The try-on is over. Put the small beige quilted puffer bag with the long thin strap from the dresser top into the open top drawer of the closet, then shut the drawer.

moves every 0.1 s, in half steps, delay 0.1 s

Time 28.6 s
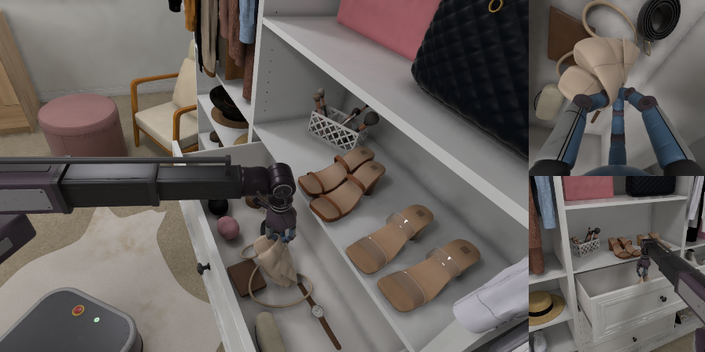C541 R533687394515599507590483540000t500492648i506504649m496505648e499627387

R500580500e502562501
R499578502e500562500
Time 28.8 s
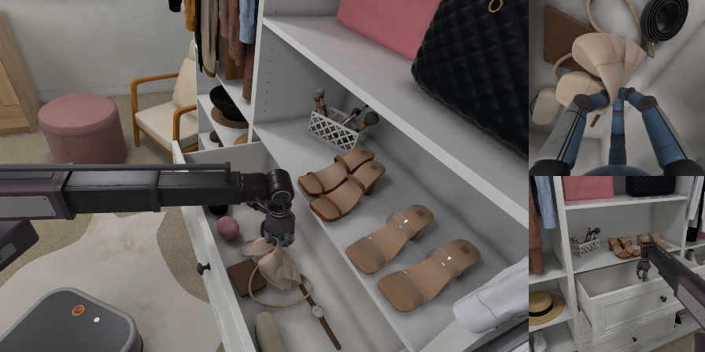C541 R533692394515599507590483540000t500492648i506504649m496505648e499632387

R499572502e498562499
R500560500e498556499
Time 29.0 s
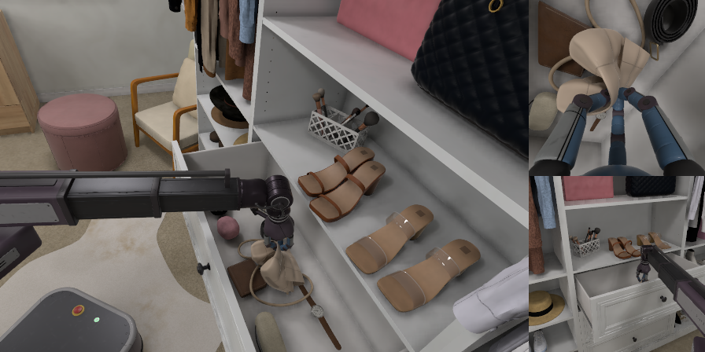C541 R533697394515599507590483540000t500492648i506504649m496505648e499637387

R500544500e499540497
R500526500
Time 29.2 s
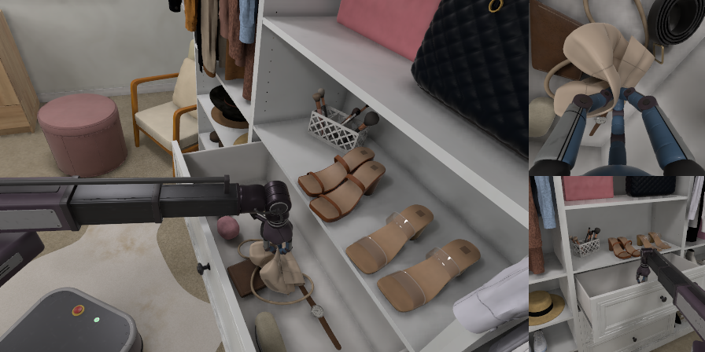C541 R533702394516599507590483540000t500492648i506504649m496505648e498642387

hold
hold
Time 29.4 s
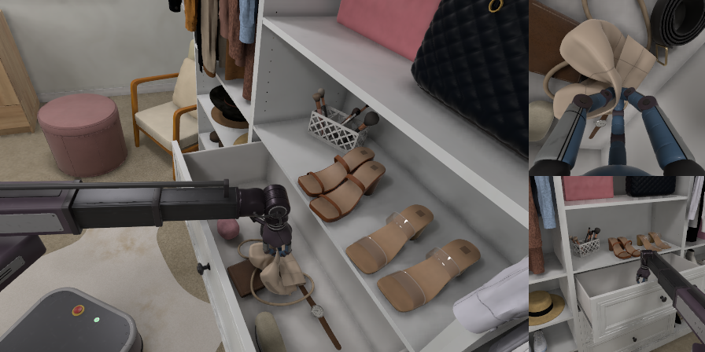C541 R533704394516598507590483540000t500492648i506504649m496505648e498644387

hold
hold
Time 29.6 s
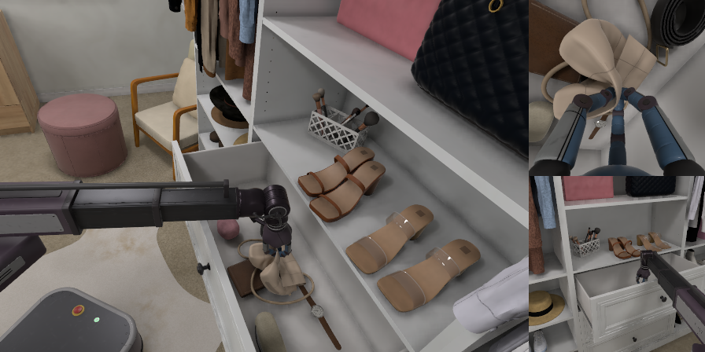C541 R533704394516598507590483540000t500492648i506504649m496505648e498644387

R498506499t500531478i464478464m534478466
R495506496502500496500t500509491i484490485m513490486
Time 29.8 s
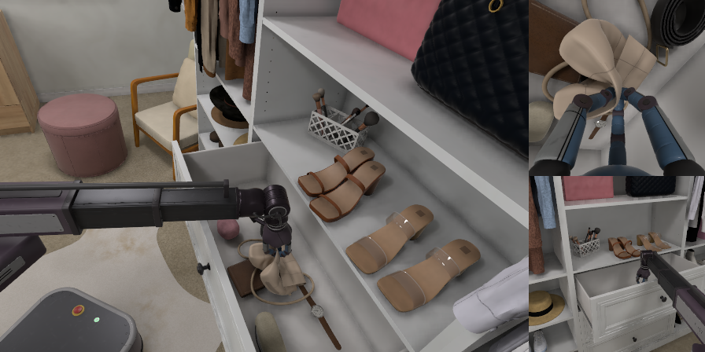C541 R533704394516598507590483540000t500492648i506504649m496505648e498644387

R488504493505498493500t500477499i517509498m481509499
R481500488507498488500t500464500i536520499m467517500
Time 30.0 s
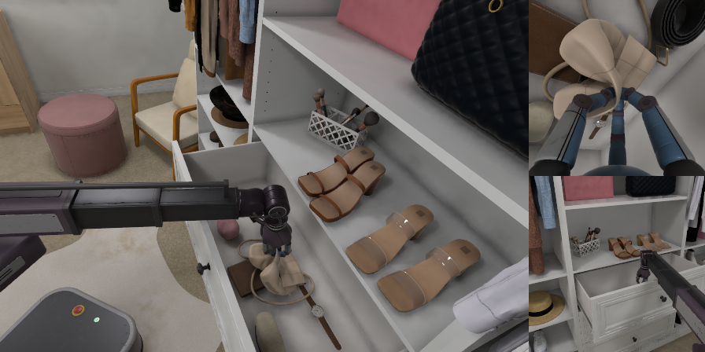C541 R533704394516598507590482540000t500491648i506504648m496505648e498644386

R477492484514492478500t500463501i540523500m458523501
R475482481521488465500t500475499i528517500m471516500
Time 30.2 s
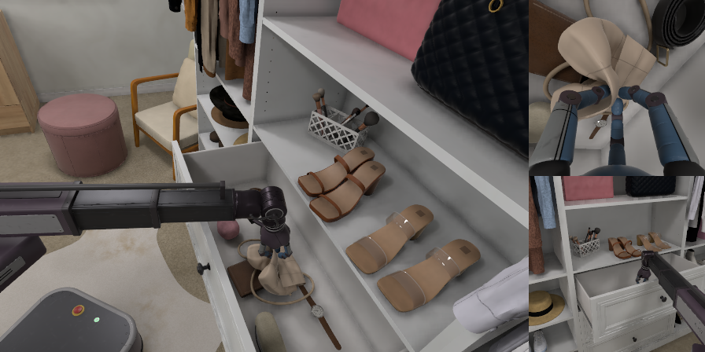C541 R532704394519598509589479540028t500473647i517509646m484510646e495644385

R479464478531478452500t500490499i512507499m486507499
R485444479540472441500m497502499
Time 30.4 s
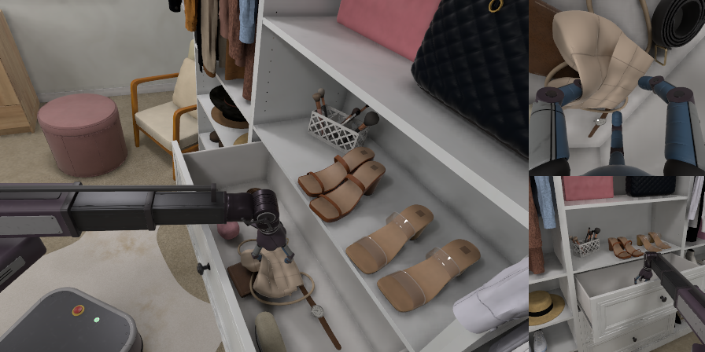C541 R530702392526596514586471542078t500453647i541523647m460523647e489644381

R484420480546464433500
R483396484550462428500
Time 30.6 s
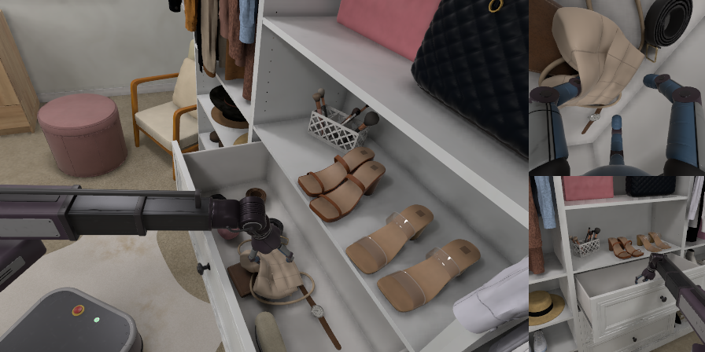C541 R529698391537589525578455544086t500449647i544525647m456525647e481644374

R485374489555462426500
R489356495562466426500
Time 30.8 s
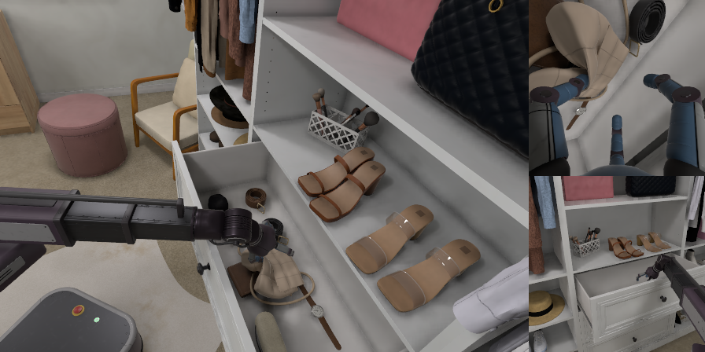C541 R528691390549577541563436544086t500449647i544525647m457525646e473644365

R496344498564470431500
R501336498566472437500
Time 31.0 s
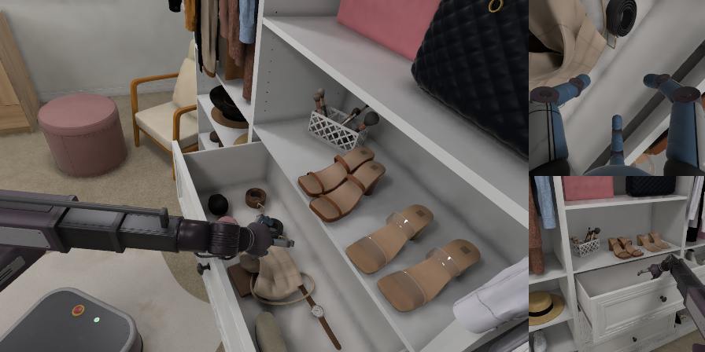C541 R527680391557559557545419538086t500449647i544525647m457525646e467644357

R497334492568474442500
R488334482566474446500
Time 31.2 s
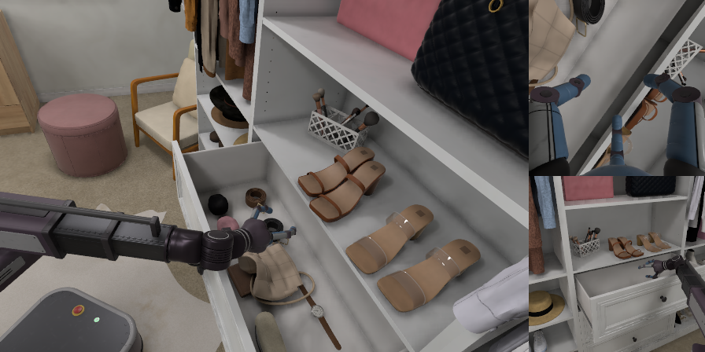C541 R527667391561538570527407526086t500449647i544525647m457525646e464644350

R467344464562474450500
R441360449556474454500
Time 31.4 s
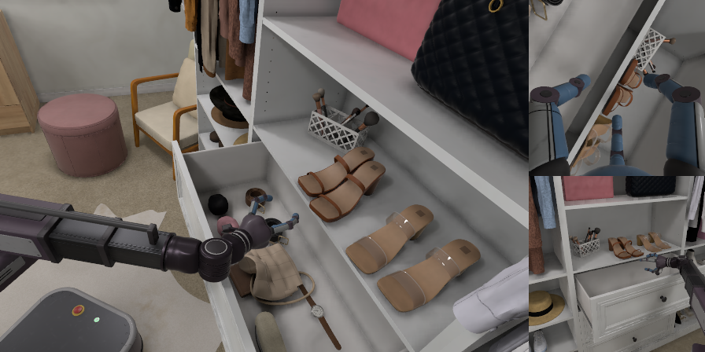C541 R526653390560516579512401510086t500449647i544525647m457525646e465644345

R409396433543474466500
R383430422529474478500
